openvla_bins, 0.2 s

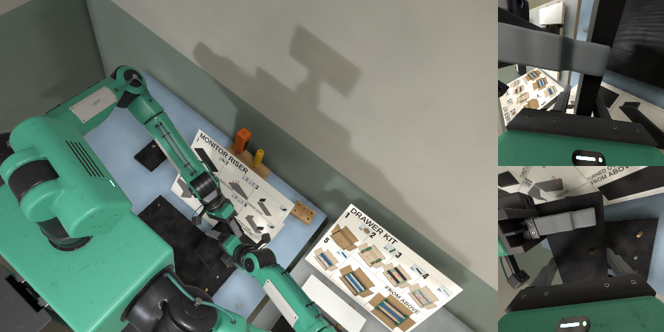R -101 251 1238, -64 -9 77, 44 77 46, 94. L -51 220 1285, 44 78 45, -64 -8 77, 40. Base. Camera 1378, 14 -48 -86

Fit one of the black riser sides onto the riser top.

128 128 128 128 128 128 194 128 128 128 129 129 128 92 128 128 128
